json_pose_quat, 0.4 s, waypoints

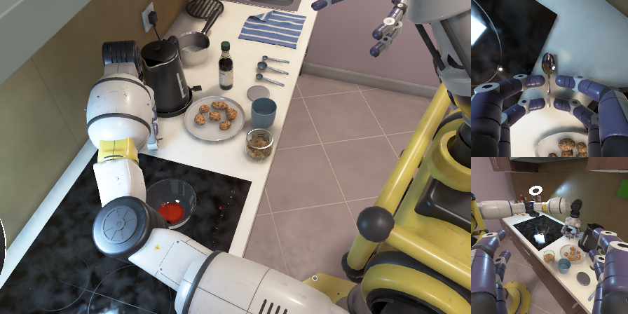R 442 -326 404, 38 88 -29, 92 -39 3, 202, tips 29 -117 235, 29 116 235, -29 116 235, -29 -116 235. L 869 87 -1, 0 0 -100, 71 -70 0, 21, tips 29 24 211, 29 -22 211, -29 -21 211, -29 22 210. Camera 177 545 919, 35 -50 -79, -81 -59 1
{"right": {"position": [0.442, -0.326, 0.404], "rotation": [0.320, -0.664, -0.452, -0.502], "gripper": 0.202, "thumb": [0.029, -0.117, 0.235], "index": [0.029, 0.116, 0.235], "middle": [-0.029, 0.116, 0.235], "ring": [-0.029, -0.116, 0.235]}, "left": {"position": [0.869, 0.087, -0.001], "rotation": [0.002, 0.923, 0.385, 0.001], "gripper": 0.021, "thumb": [0.029, 0.024, 0.211], "index": [0.029, -0.022, 0.211], "middle": [-0.029, -0.021, 0.211], "ring": [-0.029, 0.022, 0.210]}}

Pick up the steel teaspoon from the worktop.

{"right": {"position": [0.442, -0.327, 0.403]}, "left": {"position": [0.829, 0.046, 0.006], "rotation": [0.001, 0.923, 0.385, 0.002], "gripper": 0.019, "thumb": [0.029, 0.022, 0.210], "index": [0.029, -0.023, 0.211], "middle": [-0.029, -0.022, 0.211], "ring": [-0.029, 0.023, 0.210]}}
